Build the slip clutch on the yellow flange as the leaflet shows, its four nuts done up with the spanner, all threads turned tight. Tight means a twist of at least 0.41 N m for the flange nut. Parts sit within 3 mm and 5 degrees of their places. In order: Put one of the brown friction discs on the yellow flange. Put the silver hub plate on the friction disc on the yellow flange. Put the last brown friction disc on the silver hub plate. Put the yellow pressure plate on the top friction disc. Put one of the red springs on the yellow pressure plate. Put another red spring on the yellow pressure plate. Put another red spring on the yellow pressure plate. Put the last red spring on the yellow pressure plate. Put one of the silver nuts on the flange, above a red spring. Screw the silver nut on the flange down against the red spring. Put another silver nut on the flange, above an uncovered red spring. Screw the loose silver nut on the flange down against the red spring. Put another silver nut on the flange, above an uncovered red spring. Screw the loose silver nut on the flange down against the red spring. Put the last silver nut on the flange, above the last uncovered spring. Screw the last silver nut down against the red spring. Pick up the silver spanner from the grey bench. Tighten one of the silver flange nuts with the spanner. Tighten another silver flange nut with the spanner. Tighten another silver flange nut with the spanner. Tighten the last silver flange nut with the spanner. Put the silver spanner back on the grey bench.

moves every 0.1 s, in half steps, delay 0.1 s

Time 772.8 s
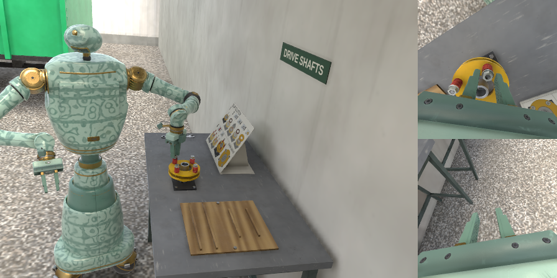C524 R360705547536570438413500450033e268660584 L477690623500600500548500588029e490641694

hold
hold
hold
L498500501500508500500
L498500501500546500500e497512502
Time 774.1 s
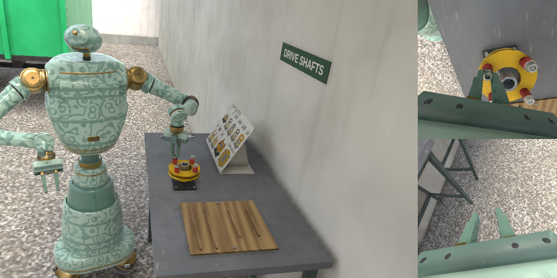C524 R360705547536570438413500450033e268660584 L477690623500600499596500471016e488647694

L501500502500610500500
L500500500500610500500e489524495
L500500500500608500500
L500500500500608500500e487528495
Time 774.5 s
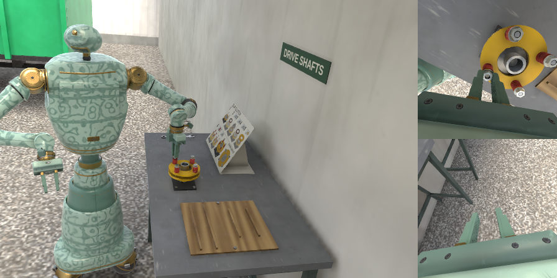C524 R360705547536570438413500450033e268660584 L477690623500600499543499410016e486651693

L500500500500610500500
L500500500500610500500
L500500500500608500500
L500500500500608500500e498502501
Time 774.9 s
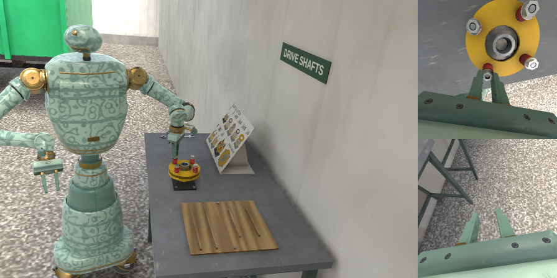C524 R360705547536570438413500450033e268660584 L477691623500600499463499407016e484656692

L500500500500610500500e504492502
L500500500500612500500
L500500500500610500500e500502500
L500500500500608500500e504496502
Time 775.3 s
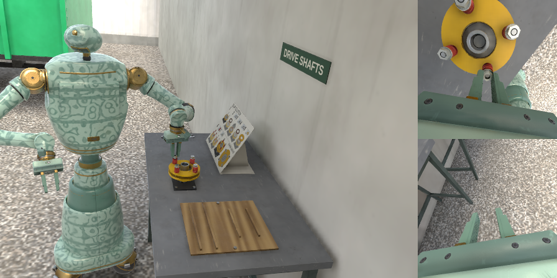C524 R360705547536570438413500450033e268660584 L477691623500600499407500464016e483657692

L500500500500610500500
L500500500501610502500
L500500500500608500500
L500500500500610500500
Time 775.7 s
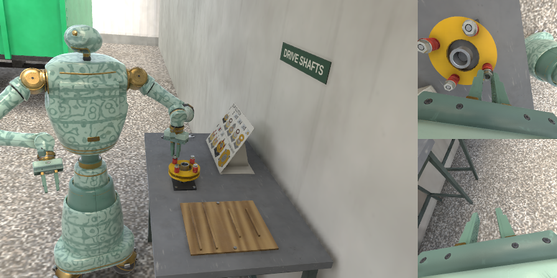C524 R360705547536570438413500450033e268660584 L477691623500600499410500544016e483658692

L500500500500602500500e478532489
L500500500500566500500
hold
hold
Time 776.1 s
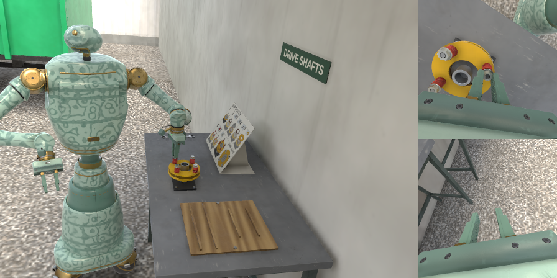C524 R360705547536570438413500450033e268660584 L477691623500600500458500591016e479663690

hold
L500500500500500500510
hold
hold
